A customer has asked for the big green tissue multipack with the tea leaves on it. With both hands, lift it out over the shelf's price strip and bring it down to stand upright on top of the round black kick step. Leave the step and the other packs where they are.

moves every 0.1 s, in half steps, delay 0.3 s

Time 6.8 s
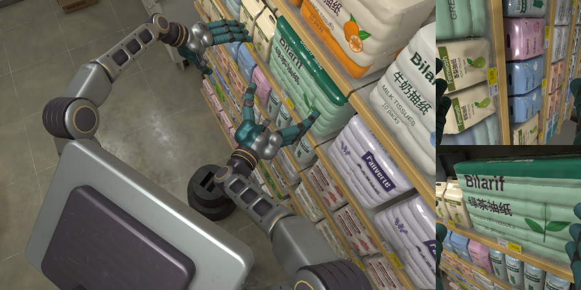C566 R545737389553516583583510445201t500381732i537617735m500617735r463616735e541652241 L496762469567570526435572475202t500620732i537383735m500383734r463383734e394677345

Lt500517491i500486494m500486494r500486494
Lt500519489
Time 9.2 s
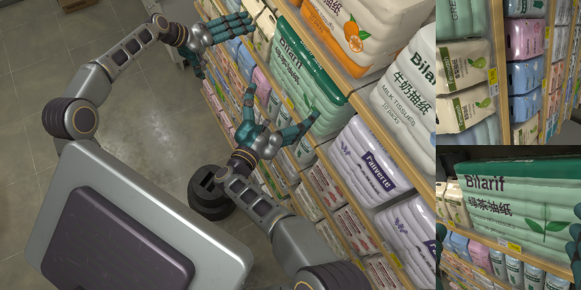C566 R545737389553516583583510445201t500378731i537619734m500619734r463619734e542652241 L496762469567570526435572475202t500651711i537336706m500336706r463336706e394677345

Rt500486490i500513493m500513493r500513493
Rt500490491i500513492m500513492r500513492
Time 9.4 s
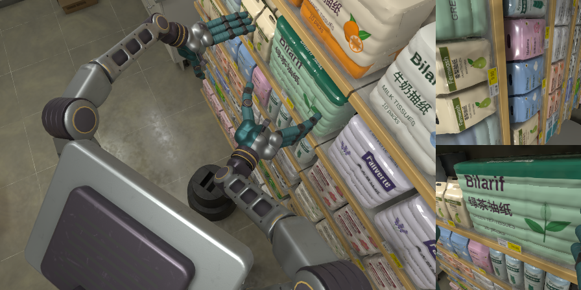C566 R545737389553516583583510445201t500365724i537629729m500629729r463629729e542652241 L496762468567570526435572475202t500651711i537336706m500336706r463336706e394677345

Rt500495496i500512492m500512492r500512492
Ri500512492m500512492r500512492
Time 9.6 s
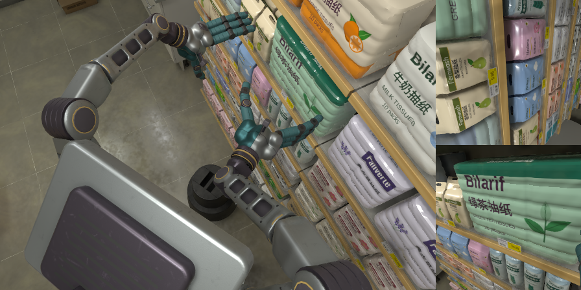C566 R545737389553516583583510445201t500355717i537637725m500637725r463637725e542652241 L496762468567570526435572475202t500651711i537336706m500336706r463336706e394677345

Rt500499499i500512491m500512491r500512491
Ri500512491m500512491r500512491
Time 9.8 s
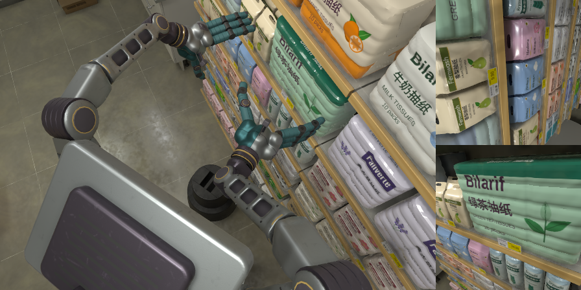C566 R545737389553516583583510445201t500350713i537645721m500645721r463645721e542652241 L496762468567570526435572475202t500651711i537336706m500336706r463336706e394677345

Ri500509492m500509492r500510492
Ri500506495m500506495r500506495
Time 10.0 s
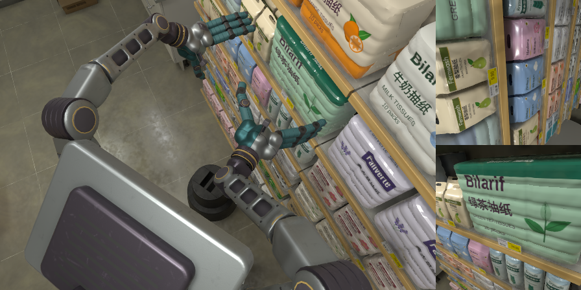C566 R545737389553516583583510445201t500348712i537653716m500653716r463653716e542652241 L496762468567570526435572475202t500651711i537336706m500336706r463336706e394677345

hold
R499496496
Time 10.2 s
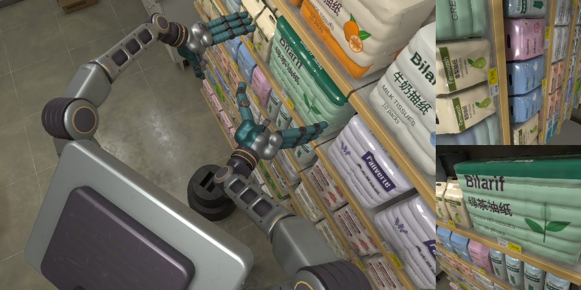C566 R545737389553516583583510445201t500349712i537660710m500660710r463660710e542652241 L496762468567570526435572475202t500651711i537336706m500336706r463336706e394677345

R500496493
hold
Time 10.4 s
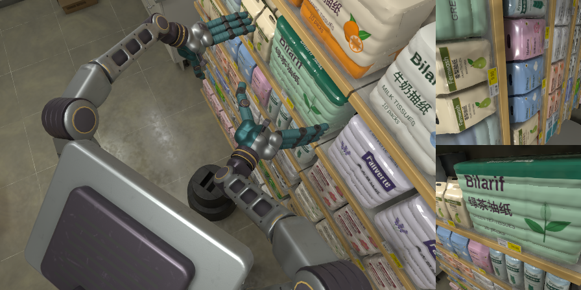C566 R545737389553516583583510445201t500349711i537664706m500664706r463664707e542652241 L496762468567570526435572475202t500651711i537336706m500336706r463336706e394677345

hold
hold
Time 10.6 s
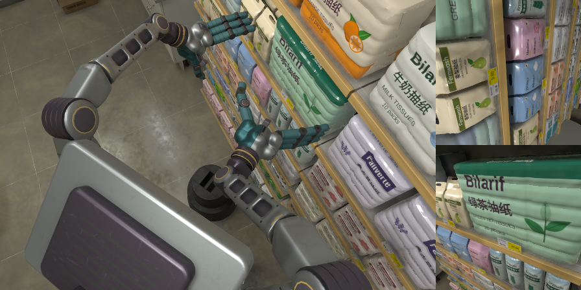C566 R545737388553516583583510445201t500349711i537664706m500664706r463664706e541652240 L496762468567570526435572475202t500651711i537336706m500336706r463336706e394677345

R506496501 L508498501
R512498503502498499500 L517500507
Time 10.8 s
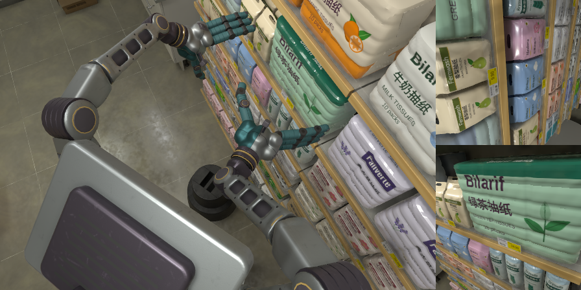C566 R545737388553516583583510445201t500349711i537664706m500664706r463664706e541652240 L496762468567570526435572475202t500651711i537336706m500336706r463336706e394677345

R525500507502496499500 L534502513
R534502510500496500500 L544504517
R544500513500494500500 L558502522502498499500
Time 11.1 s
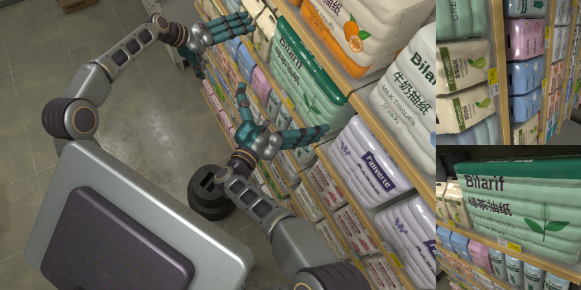C566 R545737389553516583583510445201t500349711i537664706m500664706r463664706e542652240 L497762469567570526435572475202t500651711i537336706m500336706r463336706e396678346

R548498515501494502500 L563500526
R549496514501494502500 L569498527
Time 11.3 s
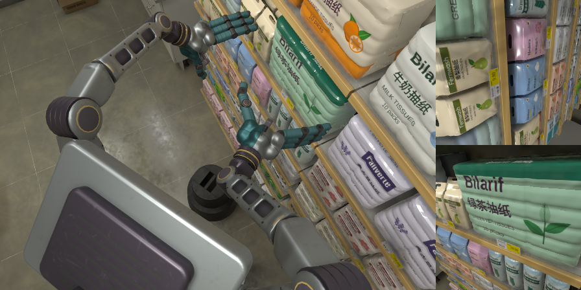C566 R548737390552515584584510447201t500349711i537664706m500664706r463664706e542652240 L500762471567570525435572475202t500651711i537336706m500336706r463336706e399680349

R548494512501494502500 L569496527
R547494513500494500500 L567498525
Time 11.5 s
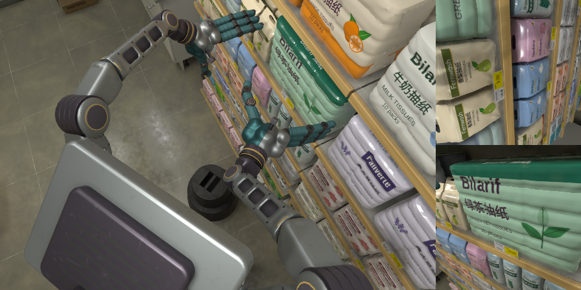C566 R553738392550516585585510448201t500349711i537664706m500664706r463664706e543652238 L507763474567570525435572474202t500651711i537336706m500336706r463336706e404683352

R547496513500494500500 L566496527
R547494513503494500500 L566496527
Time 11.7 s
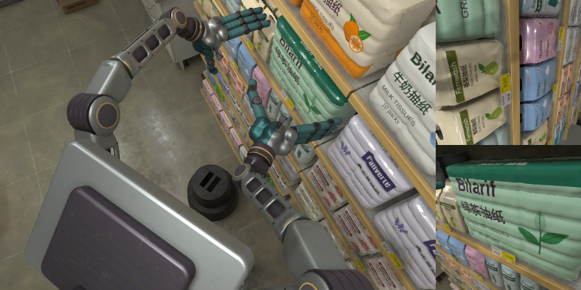C566 R558738394548515586586511450201t500349711i537664706m500664706r463664706e543652237 L514763477567570525435571474202t500651711i537336706m500336706r463336706e410687355

R548494512503496500500 L566496527
R545496515500496500500 L566498524
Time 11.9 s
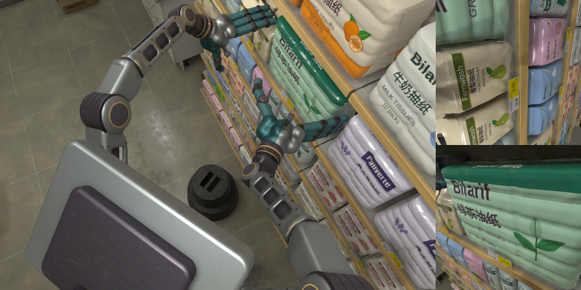C566 R563738396546515587587511452201t500349711i537664706m500664706r463664706e544653236 L521764480567570525435571474202t500651711i537336706m500336706r463336706e416691358

R540494515500494500500 L561498520
R530496515 L553496512503500498500
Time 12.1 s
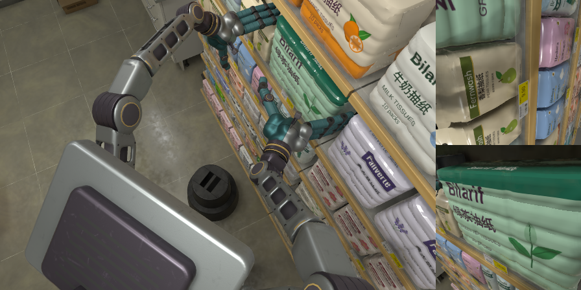C566 R568738398544515589588512454201t500349711i537664706m500664706r463664706e545653236 L528764483566570525434571474202t500651711i537336706m500336706r463336706e423697361

R519494516501496502500 L543496501503502498500
R503494518 L531496488502504496500
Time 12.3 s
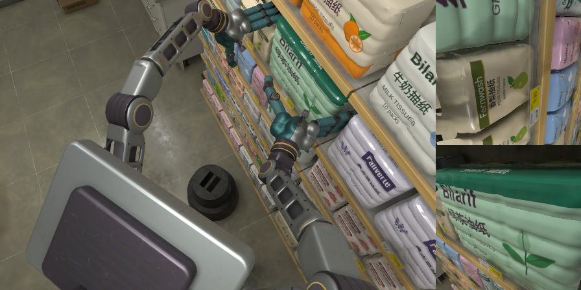C566 R573737400542515589589511456201t500349711i537664706m500664706r463664706e546653236 L535764486566571525434571474202t500651711i537336706m500336706r463336706e429703363

R491494519502498499500 L523498476502506496500
R482494520502498499500 L515494470502506496500
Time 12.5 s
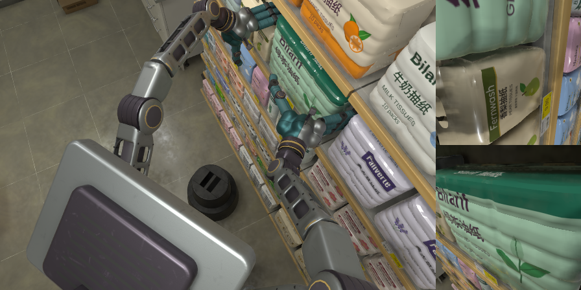C566 R576738402541515590590512458201t500349711i537664706m500664706r463664706e547654236 L541764487566571525434571475202t500651711i537336706m500336706r463336706e434707364

R480494520 L514494465502508499500
R479494522 L519496462503510500500
